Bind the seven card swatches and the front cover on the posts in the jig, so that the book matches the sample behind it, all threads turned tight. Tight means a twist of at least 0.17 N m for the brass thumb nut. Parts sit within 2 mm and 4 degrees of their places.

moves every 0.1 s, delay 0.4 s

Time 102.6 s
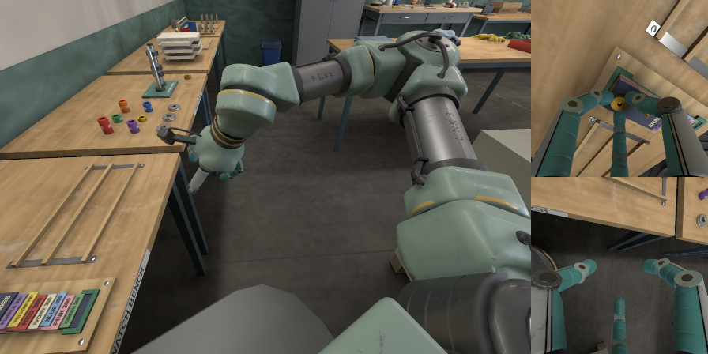C541 R467581343454584529535486593072t500456646i538522647m462522646e561529347 L370601283500600500557500582020t500517646i515491645m483490646e370516216

L501499499500570500500t500495498m506504498
L501499499500570500500t500494497m507504497
L502499499500571500500i497504498m506503497e499502502
L502499500500567500500t500495498i498503499m504502498
L501499499500549500500t500496498
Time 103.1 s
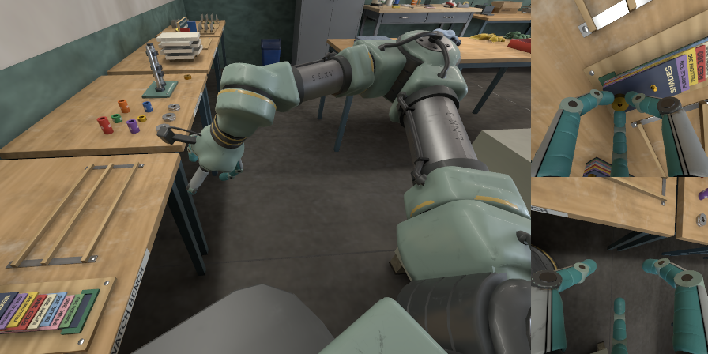C541 R467581343454584530535486593072t500456646i538522647m462522646e561529347 L370601283500600500600500499020t500518646i515491645m483491646e370517216

L501499499
hold
hold
hold
hold
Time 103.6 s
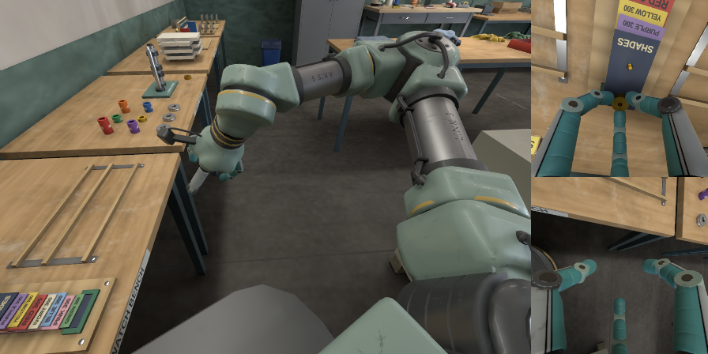C541 R467581343454584530535486593072t500456646i538522647m462522646e561529347 L370601283500600500569500428020t500518646i515491645m483491646e370517216

L501499499500498500500t500498499i499502499m502501499
L501499499500496500500t500501500i499500500m500501500
L501499499500492500500t500502500i501499500m499499500
L500499499500486500500t500502500i502499500m498499500
L500499499500469501500
L500498499500452501500t500501500e500502502
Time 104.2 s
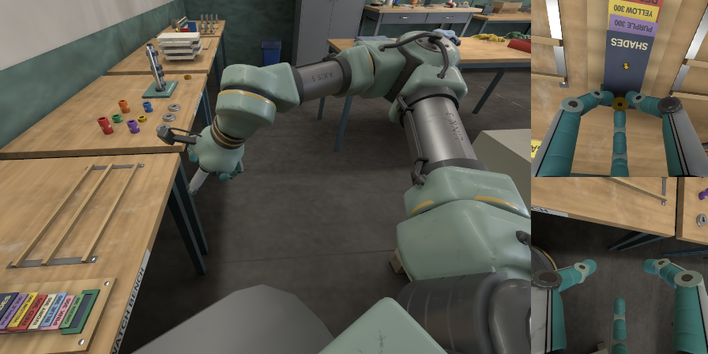C541 R467581343454584529535486593072t500456646i538522647m462522646e561529347 L370601283500600500568500427021t500518646i515491645m483491646e370517216

L501498499501439500500t500502500i502499500
L501498499501433500500m499499500
L501499499501431500500i502499501
L501499499500430500500t500501501i502499501m499499501e500501503
L501499499500430500500t500501501
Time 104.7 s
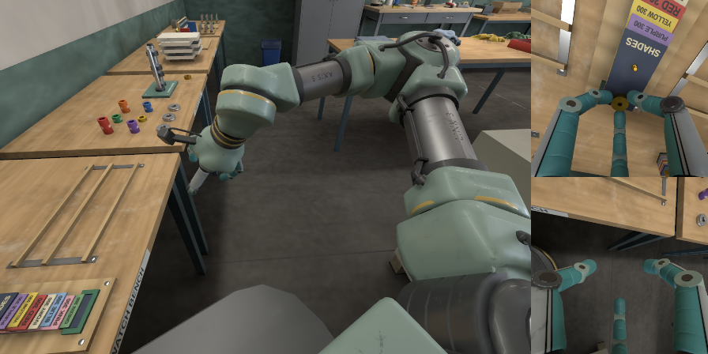C541 R467581343454584530535486593072t500456646i538522647m462522646e561529347 L370601283500600500590500457025t500521646i517490645m481490646e370517216

L501499500500430500500
L501498499500429500500e499502503
L501498500500429500500
L501498499501429500500
L501499499501430500500
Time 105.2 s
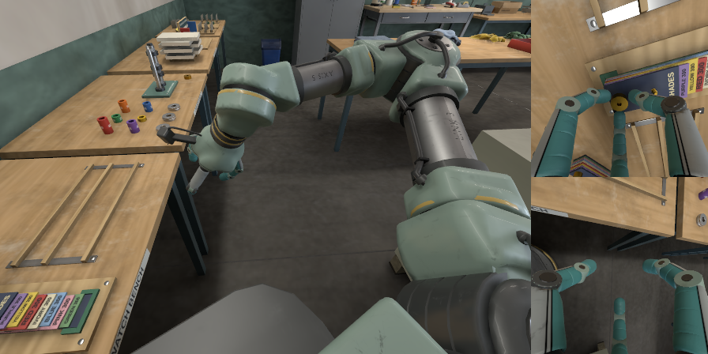C541 R467581343454584530535486593072t500456646i538522647m462522646e561528347 L370601282500600500587500549030t500523647i520489646m480488647e370516216

L501499499500430500500e500502502
L501499499500430500500
L501499500500430500500
L501498499500430500500
L501498499500430500500e500501503
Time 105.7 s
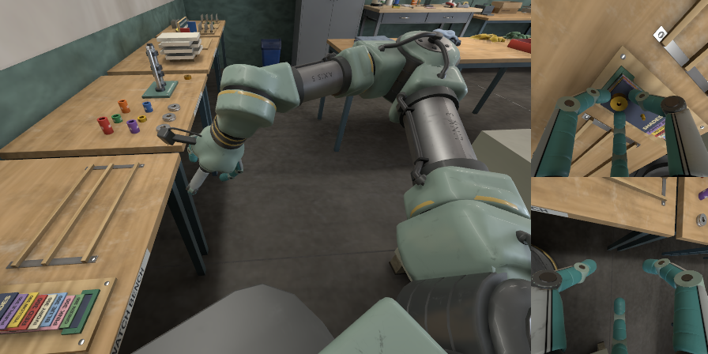C541 R467581343454584530535486593072t500456646i538522647m462522646e561529347 L370601282500600500508500600030t500523647i520489646m480488647e370516216

L501498499500430500500
L501499499500429500500
L500499500500429500500e500501504
L500499500500429500500
L501499500500430500500e499502503
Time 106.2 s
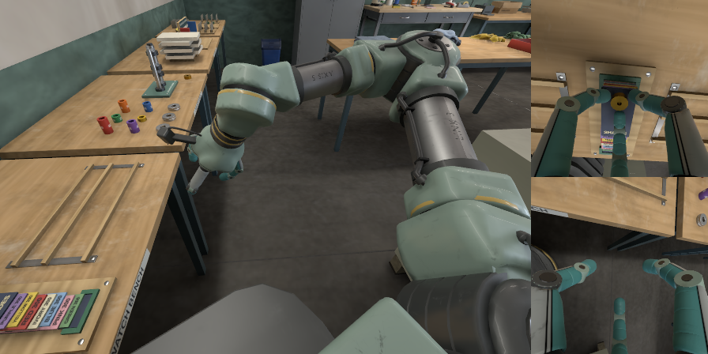C541 R467581343454584530535486593072t500456646i538522647m462522646e561528347 L370600282500600500422500563030t500523647i520489646m480488647e370516216

L501499499500430500500
L501498499500430500500
L501498499500430500500e500501502
L501498499500430500500
L501499499500430500500
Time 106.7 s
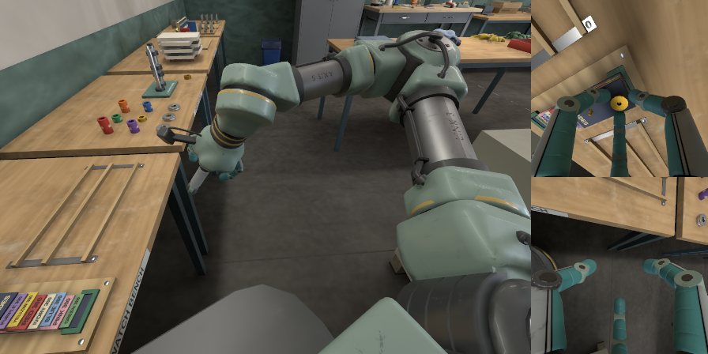C541 R467581343454584530535486593072t500456646i538522647m462522646e561529347 L370601283500600500405500470030t500523647i520489646m480488647e370516216

L501499499500432500500t500496500i497502500m504502500e500501503
L501499500500445501500t500495500i496502500m505503500
L501499499500462500500t500495500i496502500m505503500
Lt500495500i496502500m504502500
L501499499500497500500t500498499i498501499m503502498
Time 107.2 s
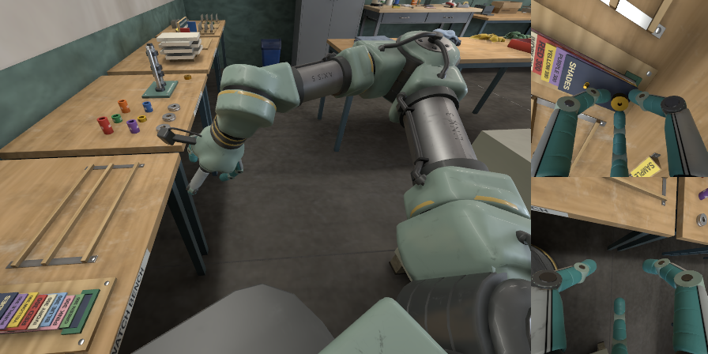C541 R467581343454584529535486593072t500456646i538522647m462522646e561529347 L370601282500600500471500404030t500523647i520489646m480488647e370516216

L501499499500522500500t500495497i494503497m507505496
L501499500500545500500t500494497i493504496m508506495
L501499499500562500500i494504497m507506496
L501499499500569500500e499503502
L501499499500572500500m507504497
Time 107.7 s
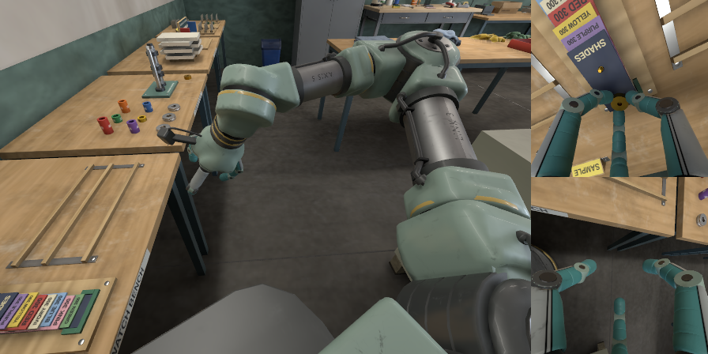C541 R467581343454584530535486593072t500456646i538522647m462522646e561529347 L370601282500600500510500400021t500518647i516491647m484490647e370516217

L501499499500573500500
L500498499500573500500t500494497i495505497m509504496
L501498500500573500500t500493496i494506496m510505495e499503502
L501499500500573500500t500492497i493507496m511506495
L501499500500573500500t500494498i494506497m509505496
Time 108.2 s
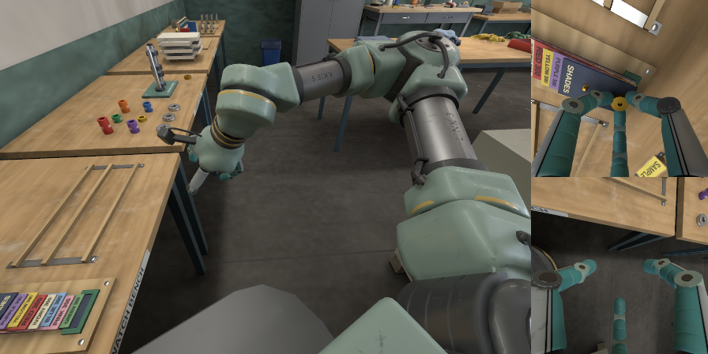C541 R467581343454584529535486593072t500456646i538522647m462522646e561529347 L370601282500600500431500427019t500518646i514490646m484491646e370516217

L501498499500573500500i495505498m507504497
L500498499500573501500t500493497i494505497m508505496e500502502
L501499499500573500500t500495497i495505497m506504497
L501499500500573500500t500494497i494505496m507505496
L501499500500573500500t500495498i495505497m506504497
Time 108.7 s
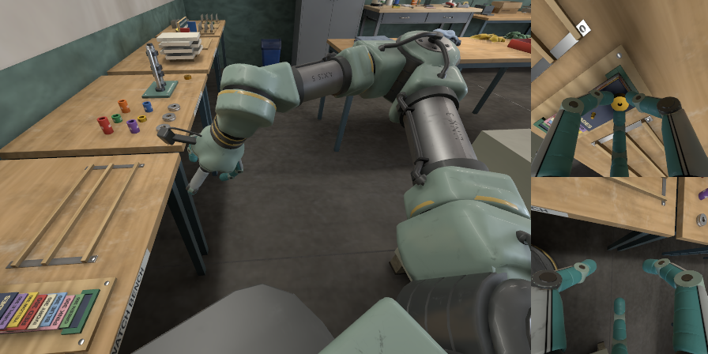C541 R467581343454584530535486593072t500456646i538522647m462522646e561529347 L370601282500600500402500519019t500518646i515491646m485491646e370516217

L501498500500573500500t500494498i494505497m507505497e499502502
L501498500500573500500i495505497m506504497
L501499500500573500500
L501499499500573500500i494506497m507505496
L501499499500573500500i495506497e499503502
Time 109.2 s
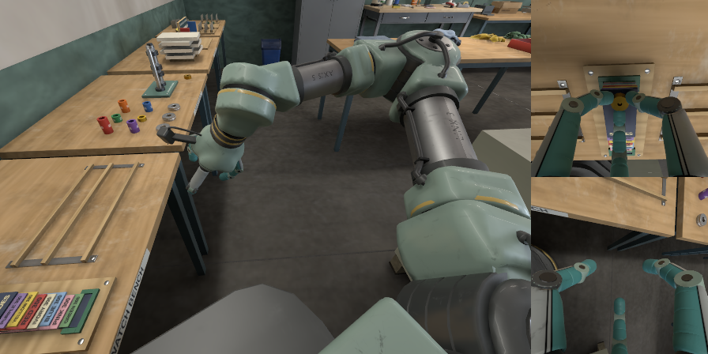C541 R467581343454584530535486593072t500456646i538522647m462522646e561528347 L370601282500600500464500593019t500518646i515491646m485491646e370516217

L501499500500573500500t500494497i494506496m508506496
L501499500500573500500i495506497m507505497
L501499500500573500500i494506496m508506496
L501498499500573500500t500493497i493507496m509506495e499502502
L501498499500573500500t500492497m510507495
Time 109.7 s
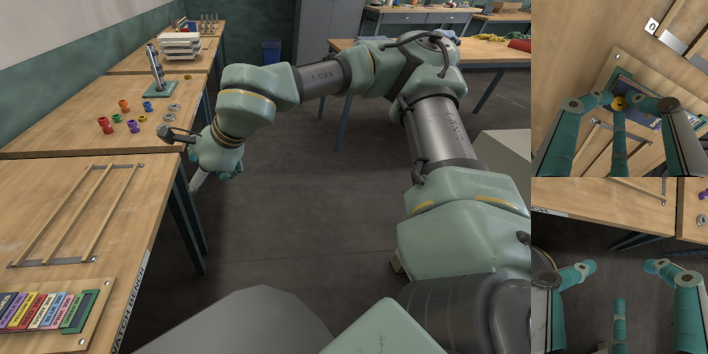C541 R467581343454584530535486593072t500456646i538522647m462522646e561529347 L370601282500600500552500585019t500518646i515491646m485491646e370516216

L502499499500573500500
L502499499500572500500
L502499499500569500500e500503503
L501499499500550500500
L501499499500529500500
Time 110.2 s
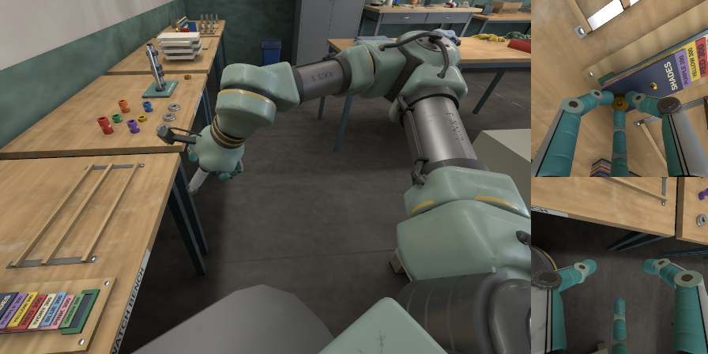C541 R467581343454584530535486593072t500456646i538522647m462522646e561529347 L370601282500600500600500491019t500518646i515491645m485491646e370517216

hold
Lt500494497i495507497m508506496
Lt500495498i496505498m506505497
hold
L501498499500499500500t500497499i498503499m503502499
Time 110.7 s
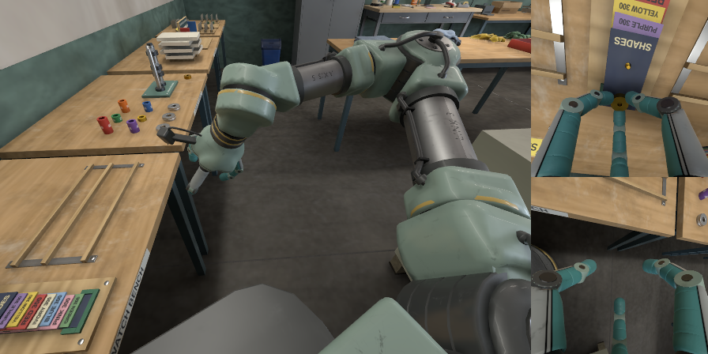C541 R467581343454584529535486593072t500456646i538522647m462522646e562528347 L370601282500600500569500428019t500517646i515491645m485491646e370517216

L501499499500497500500t500499500i499500500m501500500
L501498499500494500500t500501500i501499500m499499500
L501498499500490500500t500503500i502499500m498499500
L501498500500478500500t500503500i503499500m497499500
L501498500500460500500
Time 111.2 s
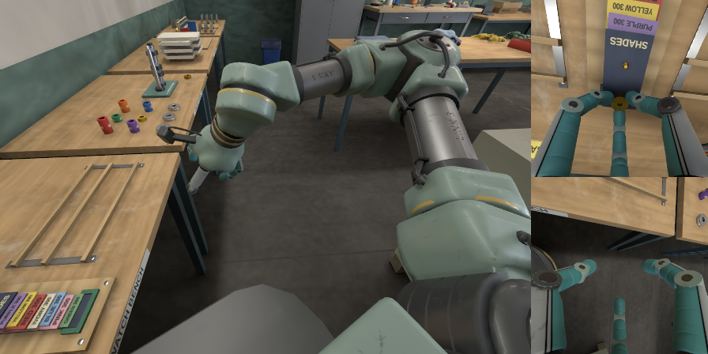C541 R467581343454584530535486593072t500456646i538522647m462522646e561528347 L370601282500600500568500426020t500518646i515491646m484491647e370517216

L501498500500444501500e500501503
L501498499500435501500t500501500m498499500
L501498499500432500500t500502500i501499500
L501498499500430500500
L501498499501430500500i501499500e499502502
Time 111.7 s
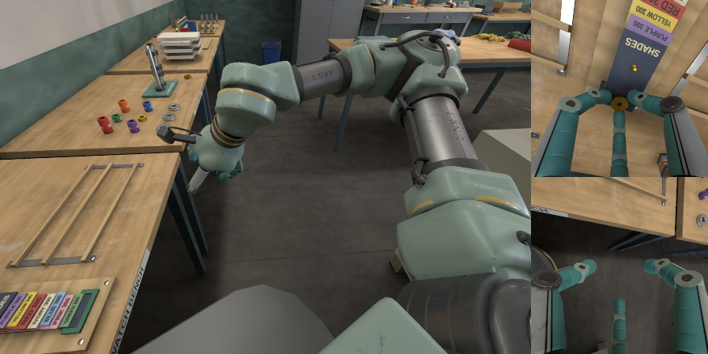C541 R467581343454584530535486593072t500456646i538522647m462522646e561528347 L370601283500600500590500457027t500521647i518489646m481489647e370516216

L501499500501430500500i501500500
L501499499501430500500
L501499499500429500500
L501499499500429500500e500501503
L501498500500430500500
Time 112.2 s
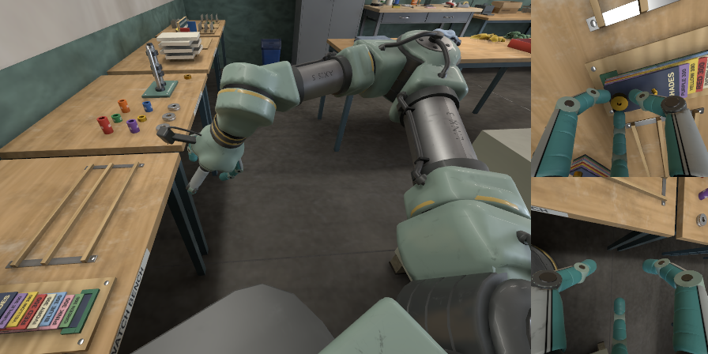C541 R467581343454584530535486593072t500456646i538522647m462522646e561528347 L370601282500600500587500549030t500523647i520488646m480488647e370516216

L500499500500430500500
L500498499500430500500e500502503
L501498499500430500500
L501498499500430500500
L501499499500429500500e500501503
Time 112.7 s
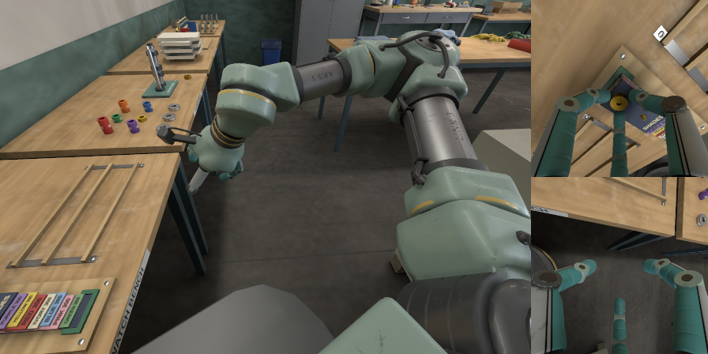C541 R467581343454584529535486593072t500456646i538522647m462522646e561529347 L370601283500600500508500600030t500523647i520489646m480488647e370516216

L501499499500429500500
L501499499500429501500
L501499499500430501500e500501503
L501499500500430500500
L501499500501430500500
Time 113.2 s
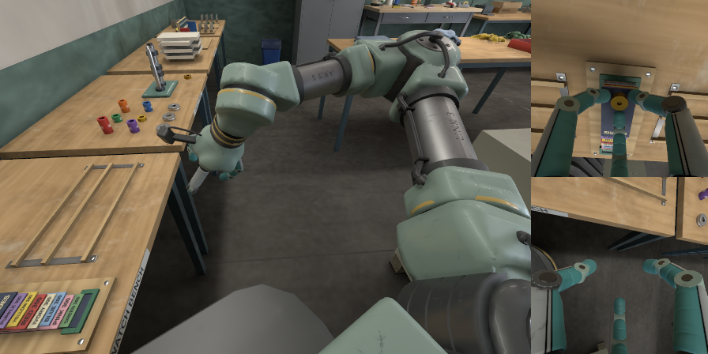C541 R467581343454584530535486593072t500456646i538522647m462522646e561528347 L370601282500600500422500562030t500523647i520489646m480488647e370516216

L501499500501430500500
L501498499500430500500e500501502
L501498499500430500500
L501498499500429500500
L500499499500429500500e500501503
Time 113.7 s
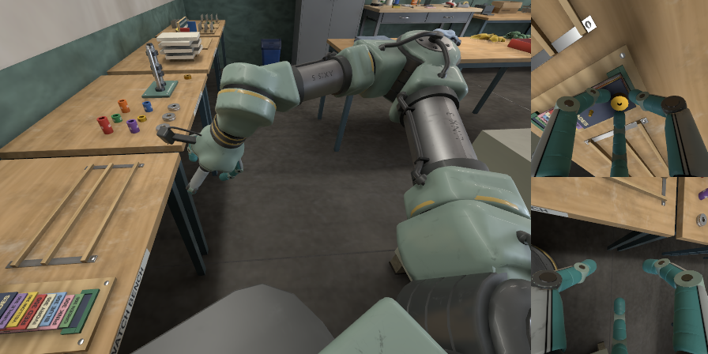C541 R467581343454584530535486593072t500456646i538522647m462522646e561528347 L370601283500600500404500470030t500523647i520489646m480488647e371516216

L501499499500429500500
L501499499500438500500t500495500i496502500m505503500
L501499499500454500500
L501499499501472500500t500495500m505503500
L501499499501488500500t500496500i496502500m502501499
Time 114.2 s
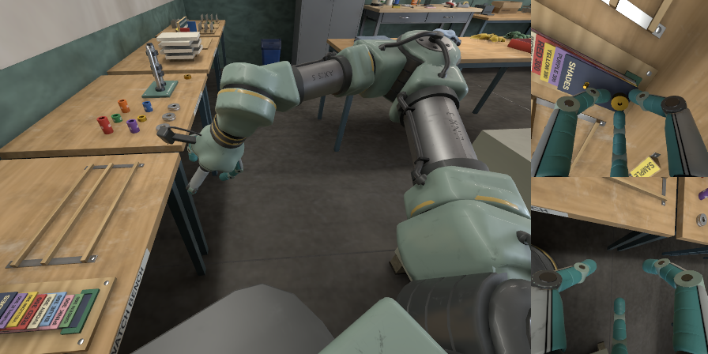C541 R467581343454584529535486593072t500456646i538522647m462522646e561528347 L370601282500600500462500408030t500523647i520489646m480488647e371515217

L501499499500509500500t500498499i498501499m504503498
L501499499500535500500t500495497i494503497m507506496
L501499500500555500500t500495497i494504496m508506496e499503503
L501499500500566500500
L501498499500571500500
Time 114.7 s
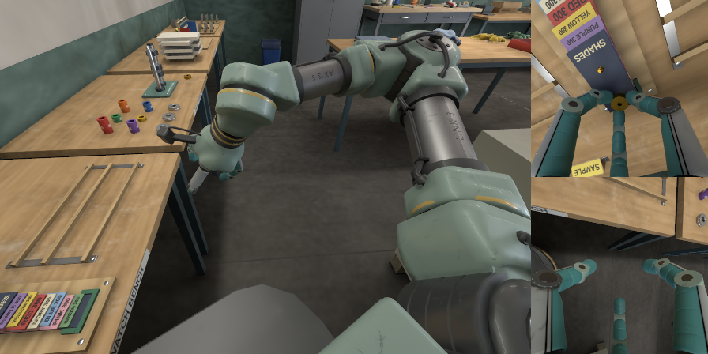C541 R467581343454584530535486593072t500456646i538522647m462522646e561528347 L370601282500600500510500400021t500518647i516490647m484490647e371515217

L501498499500572501500i496505498e499503502
L501498499500573501500m508503497
L501498499500573500500
L501498499500573500500
L501498499500573500500t500494498i494505497m509504496e499503503
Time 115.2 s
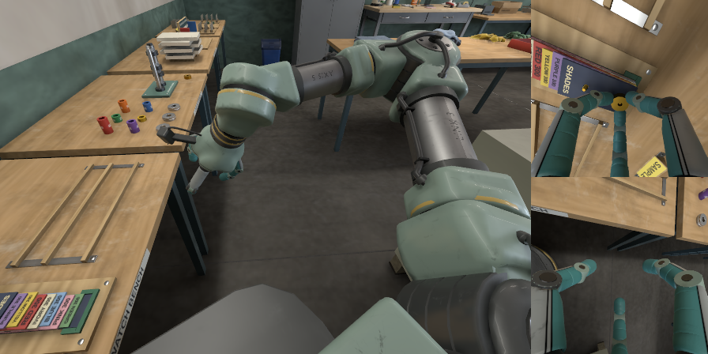C541 R467581343454584530535486593072t500456646i538522647m462522646e561528347 L370601282500600500431500427020t500518646i515490645m484492646e371515217

L501498500500573501500i495505498m508504497
L501499500500573501500i495505497m508504496
L501499499500573500500
L500499499500573500500e499503503
L500499499500573500500m507504497
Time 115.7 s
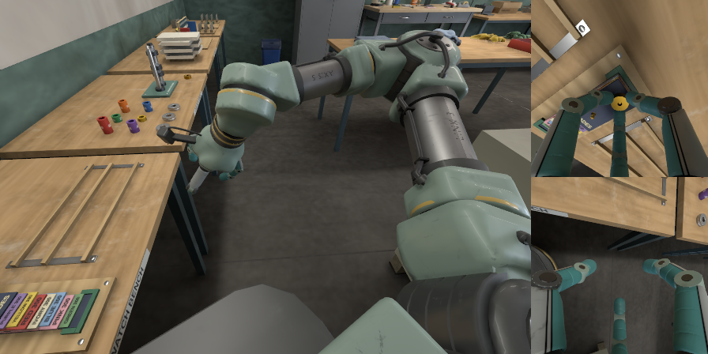C541 R467581343454584529535486593072t500456646i538522647m462522646e561528347 L370601282500600500400500510019t500518646i515491646m485491647e371516216

L500499499500573500500
L501499500500573501500e499503503
L501499500500573501500
L501499500500573501500
L501499500500573500500
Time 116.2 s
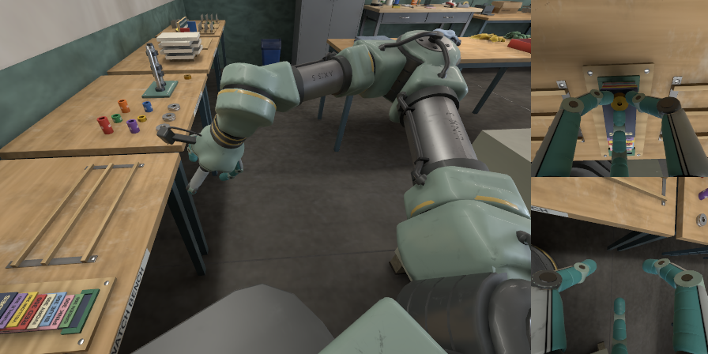C541 R467581343454584530535486593072t500456646i538522647m462522646e561528347 L370601282500600500455500589019t500518646i515491646m485491646e370516216

L501499500500573500500t500494497i493506496m509504496e499503503
L501499500500573500500t500493496i492507495m510505495
L501499500500573500500t500492496
L501499500500573500500
L501498500500573501500t500493497e499503502
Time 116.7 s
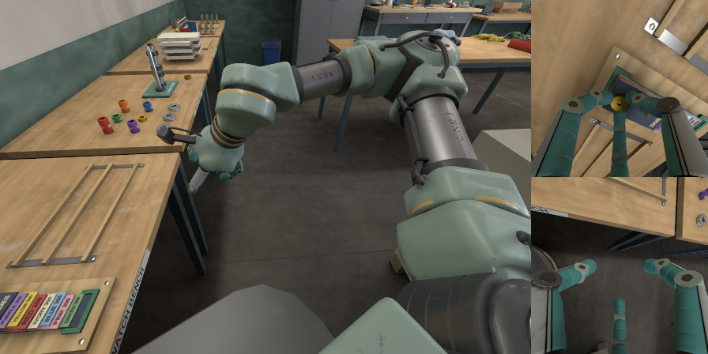C541 R467581343454584530535486593072t500456646i538522647m462522646e561529347 L370601283500600500560500580019t500518646i515491646m485491646e370516217

L501499500500573501500m511505495
L501499499500573500500
L501499499500573500500
L501499499500561500500
L502499500500539500500t500495498i496506497m507503497
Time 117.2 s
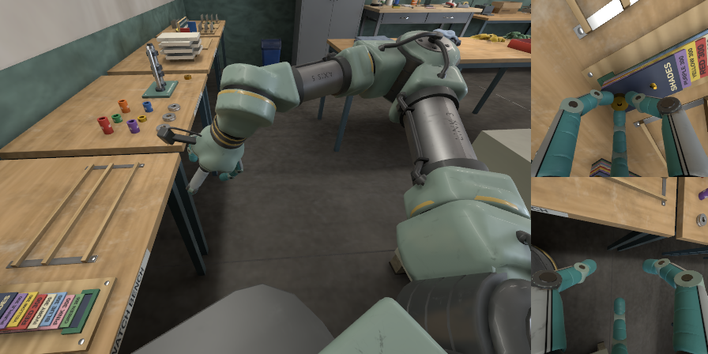C541 R467581343454584530535486593072t500456646i538522647m462522646e561529347 L370601283500600500600500501019t500517646i515491646m485491646e370516217

L502499499500519500500
hold
L501499499t500494498i495506497m509503497
Lt500493497i493507496m510504496
Lt500492497i492508496m511505495
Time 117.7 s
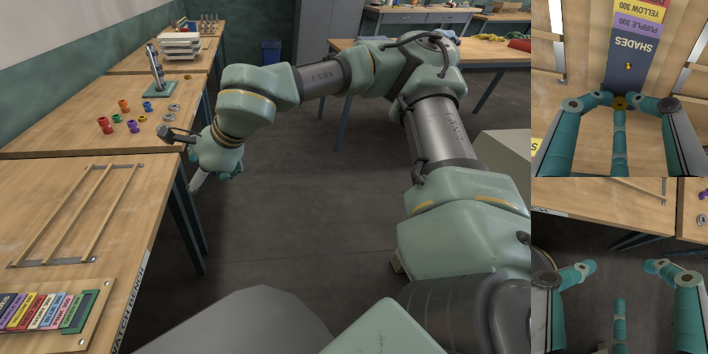C541 R467581343454584530535486593072t500456646i538522647m462522646e561529347 L370601283499600500568500427019t500518646i515491646m484491646e370516217

Lt500494498i494506497m508504497
L501499499500498500500t500498499i498502499m503501499
L501499499500496500500t500501500i501500500m499500500
L501498500500492500500t500502500i502499500m498499500
L501498500500486500500t500503500i503498500m497498500e499504502
L501498500500469500500t500503500
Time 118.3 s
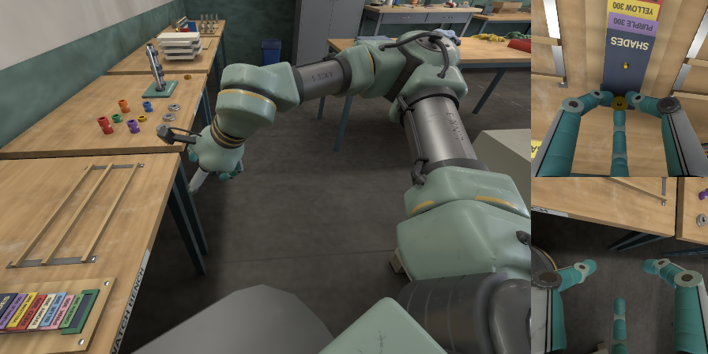C541 R467581343454584530535486593072t500456646i538522647m462522646e561529347 L370601282499600500567500426019t500518646i515491646m485491646e370516216

L501498499501452500500i501499500
L501498499501439500500i501500500m498499500
L501498499501433500500t500501500e499502502
L501499499500430500500t500501500i501500500
L501499499500430500500t500501500
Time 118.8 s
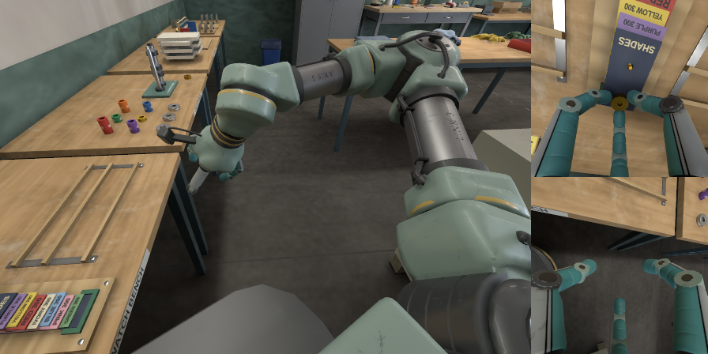C541 R467581343454584529535486593072t500456646i538522647m462522646e561528347 L370601283500600500578500437026t500521646i518489646m482489647e370516217

L501499499500430500500i501499500
L501498500501430500500e499503502
L501498500501429500500
L501499499500429500500
L500499499500430500500
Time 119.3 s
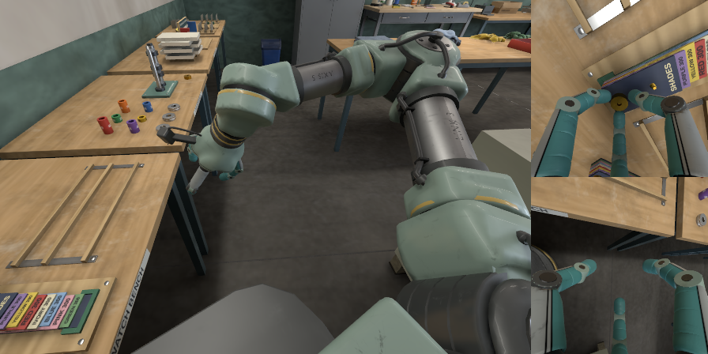C541 R467581343454584530535486593072t500456646i538522647m462522646e561528347 L370601282500600500595500531029t500523646i519489646m480488647e370516216

L500499499500430500500t500501500
L501498500500430500500e500501503
L501498499500430500500
L501499499500429500500
L501499499500429500500e500501502
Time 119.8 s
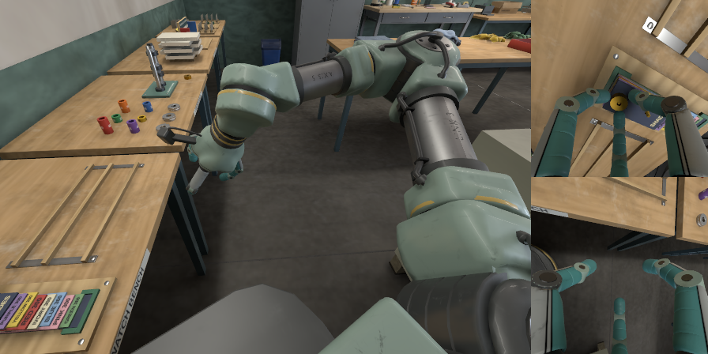C541 R467581343454584530535486593072t500456646i538522647m462522646e561529347 L370601282500600500536500593030t500523646i520488646m480488647e370516216

L501499499500430500500
L501499499500430500500
L501499499500430500500e500501503
L501498500500430501500
L501498499500430500500
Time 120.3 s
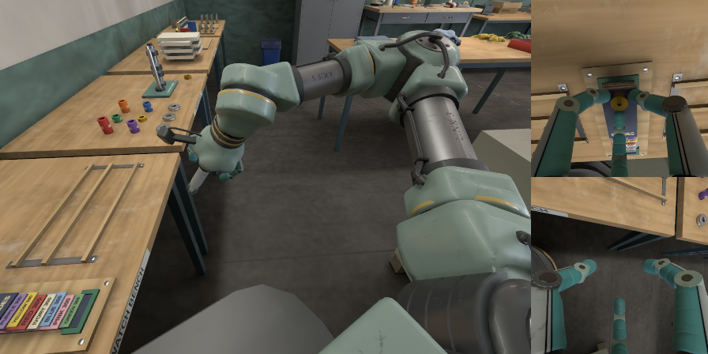C541 R467581343454584530535486593072t500456646i538522647m462522646e561529347 L370601282500600500435500576030t500524646i520488646m480488647e370516216

L501498499500429500500e500501503
L501499499500429500500
L501499499500429500500
L501499499500430500500e500501503
L501498500500430500500
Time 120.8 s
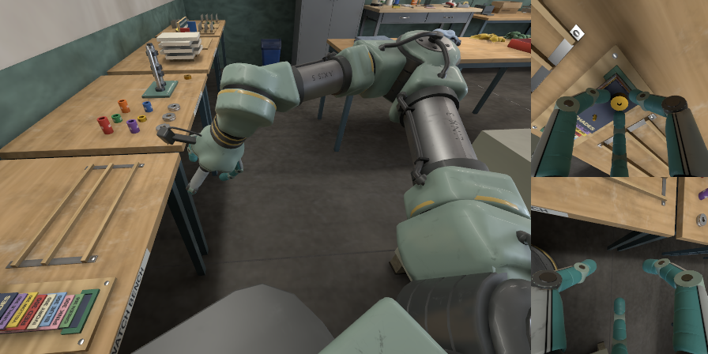C541 R467581343454584530535486593072t500456646i538522647m462522646e561528347 L370601282500600500401500490030t500524646i520488646m480488647e371515217

L501498500500430500500
L501499499500432500500t500497500i497502500m503502500e500501503
L500499499501446501500t500496500m504503500
L500499499501462501500t500496500
L501499499500481500500t500496500i497502500m504503500
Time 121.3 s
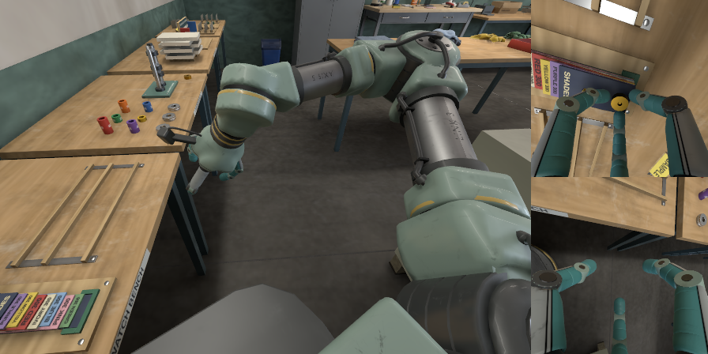C541 R467581343454584530535486593072t500456646i538522647m462522646e561528347 L370601282500600500453500412030t500524646i520488646m480488647e371515217

L501499499500497500500t500496500i497502500m504502500
L501499500500522500500t500501500i499501500m501501500
L501499500500545500500t500497498i497502498m505503497
L501499499500562500500t500494497i493505496m509505495
L501499499500569500500t500491496i491506495m512505494e499503502
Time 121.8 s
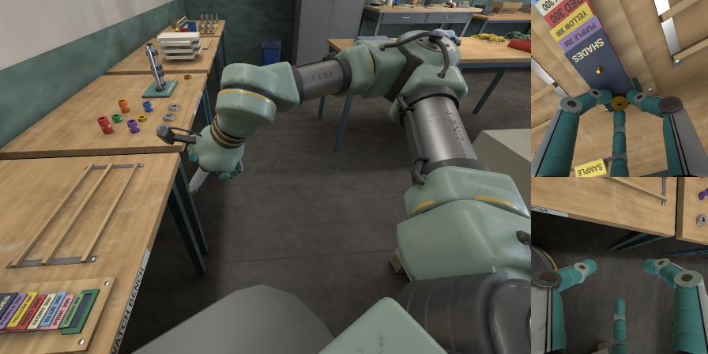C541 R467581343454584530535486593072t500456646i538522647m462522646e561529347 L370601282500600500511500401022t500519647i516490646m484490647e371515217

L501499499500572500500t500495498i495504497m508502497
L501498499500573500500
L501498499500573500500i495505497e499503503
L501498499500573501500
L501499499500573501500
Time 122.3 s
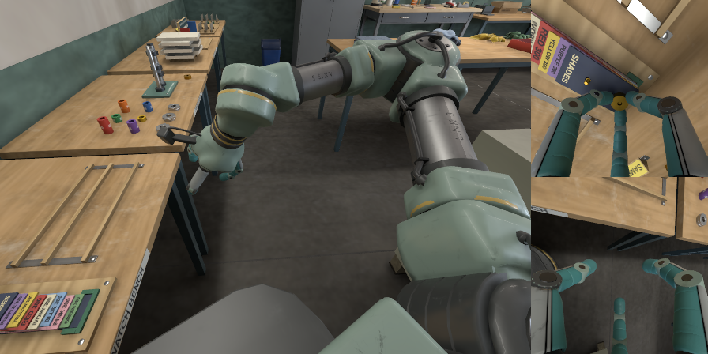C541 R467581343454584529535486593072t500456646i538522647m462522646e561528347 L370601282500600500447500415019t500518646i515490646m485492646e371515217

L501499499500573501500e499503503
L501498499499573500500
L501498500499573500500
L501499500500573500500e499503503
L501499499500573500500m508501496
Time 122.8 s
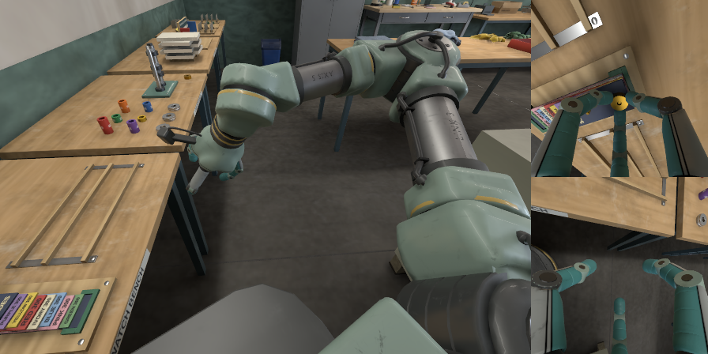C541 R467581343454584530535486593072t500456646i538522647m462522646e561528347 L370601282500600500400500500020t500518646i516490646m485492646e371515216

L501498499500573500500
L501498499500573501500e499503502
L501498499500573501500
L501498499500573500500
L500498500500573500500
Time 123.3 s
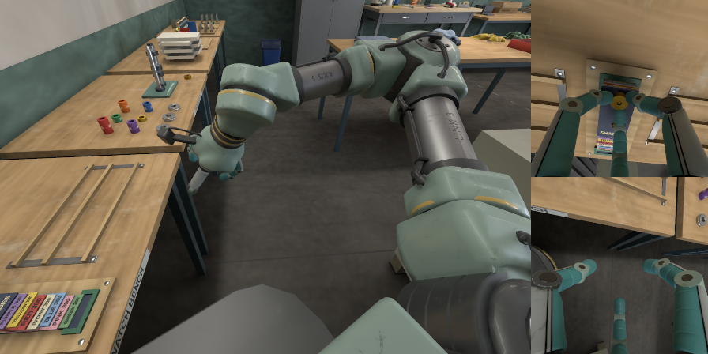C541 R467581343454584530535486593072t500456646i538522647m462522646e561529347 L370601283500600500438500579019t500518646i516491646m485492646e370516217

L500498500500573500500e500502503
L501498500500573500500
L501498500500573500500
L501498500500573500500e499502502
L501498500500573500500
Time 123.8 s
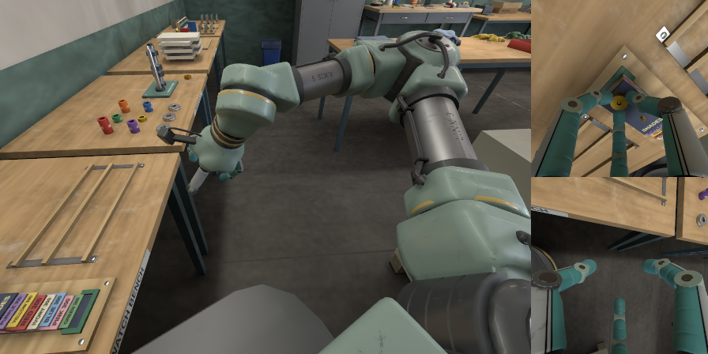C541 R467581343454584530535486593072t500456646i538522647m462522646e561529347 L370601282500600500534500594020t500518646i516491646m485491646e370516217

L501499499500573500500t500495498i493506496m508503497
L501499500500573500500t500494498i492507496m510504497
L501498500500573500500t500493497i491508495m511504496e499503502
L502498500500569500500
L502498500500550500500
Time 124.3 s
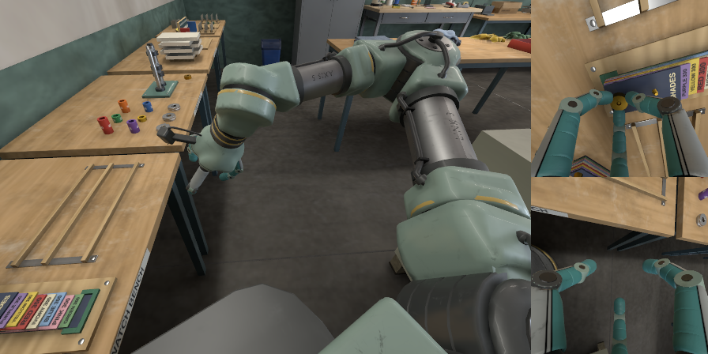C541 R467581343454584530535486593072t500456646i538522647m462522646e562529347 L370601282500600500599500511020t500518646i516490646m485491646e370516217

L502498500500529500500
hold
hold
hold
hold
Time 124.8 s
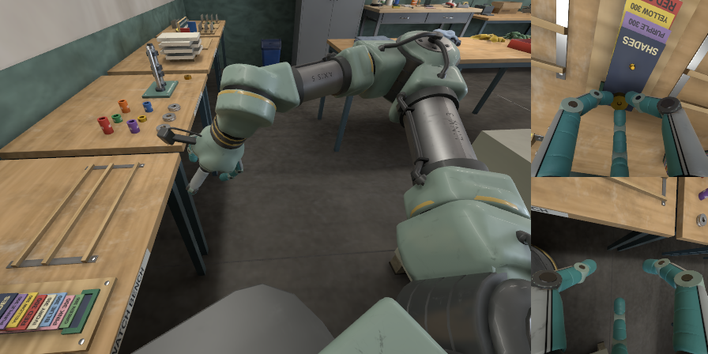C541 R467581343454584530535486593072t500456646i538522647m462522646e562529347 L370601282500600500574500433019t500518646i515491646m485492646e370517216

L502498500500497500500t500497499i496504498m506501498
L502498500500495500500t500499500i499500500m501500500
L502498500501491500500t500502500i501499500m499499500
L502498499501485500500t500503500i503499500m498499500
L502498499501469500500i503499500m498499500
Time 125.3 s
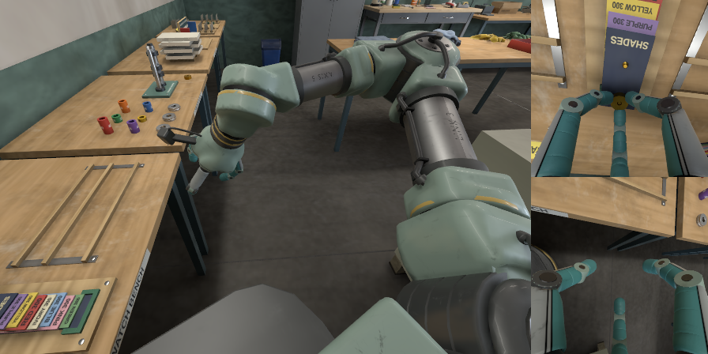C541 R467581343454584530535486593072t500456646i538522647m462522646e562529347 L370601282500600500566500425019t500518646i515491646m485492646e370517217

L501498499500451500500t500502500i502499500e500502502
L501498499500438500500
L501498499500433500500t500501500m498499500
L501498499500431500500t500501500i501499500
L501499499500430500500t500501500e499502502
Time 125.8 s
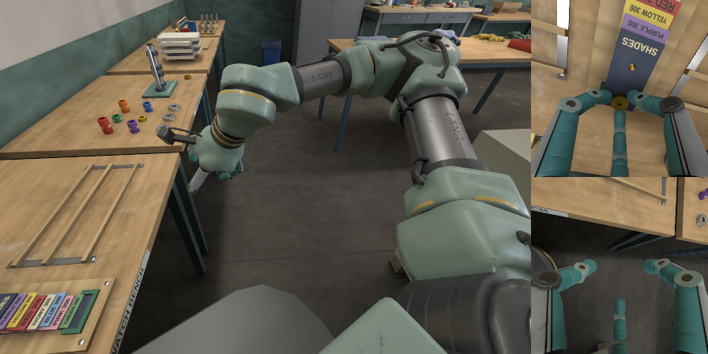C541 R467581343454584529535486593072t500456646i538522647m462522646e561529347 L370601282500600500586500449026t500521646i518489646m482490647e370516216

L500499499501430500500i502499501m499499500
L500499499501430500500
L500499499501430500500
L501498500500429500500t500501500
L501498500500429500500e500501504
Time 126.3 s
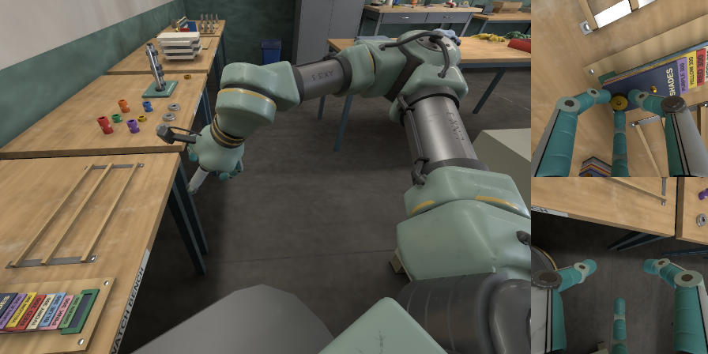C541 R467581343454584530535486593072t500456646i538522647m462522646e561528347 L370601282500600500592500540029t500523646i519488646m480489647e370516216

L501498500500429500500
L501499499500430500500
L501499499500430500500
L501499499500430500500e500501503
L501499499500430500500
